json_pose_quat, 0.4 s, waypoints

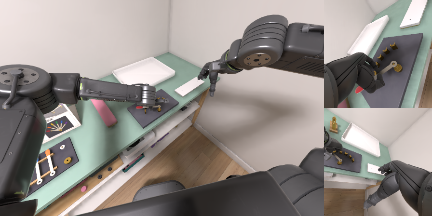R 421 -239 1074, 0 0 -100, 100 0 0, 81, tips 13 -10 103, 18 89 104, 3 90 105, -11 90 102, -24 88 86. L 515 -25 881, -1 1 -100, -100 2 1, 1, tips 15 -29 91, 16 -47 92, 6 -38 52, -9 -36 47, -18 -35 43. Base. Camera 129 -15 1336, 62 -12 -77, -18 -98 0
{"right": {"position": [0.421, -0.239, 1.074], "rotation": [0.001, -0.707, -0.707, 0.000], "gripper": 0.081, "thumb": [0.013, -0.010, 0.103], "index": [0.018, 0.089, 0.104], "middle": [0.003, 0.090, 0.105], "ring": [-0.011, 0.090, 0.102], "little": [-0.024, 0.088, 0.086]}, "left": {"position": [0.515, -0.025, 0.881], "rotation": [0.000, 0.700, -0.714, -0.004], "gripper": 0.001, "thumb": [0.015, -0.029, 0.091], "index": [0.016, -0.047, 0.092], "middle": [0.006, -0.038, 0.052], "ring": [-0.009, -0.036, 0.047], "little": [-0.018, -0.035, 0.043]}, "base": [0.000, 0.000, 0.000]}

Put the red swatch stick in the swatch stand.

{"left": {"position": [0.516, -0.025, 0.874], "rotation": [0.000, 0.699, -0.715, -0.005], "gripper": 0.000, "thumb": [0.016, -0.035, 0.088], "index": [0.016, -0.042, 0.090], "ring": [-0.008, -0.035, 0.047]}}
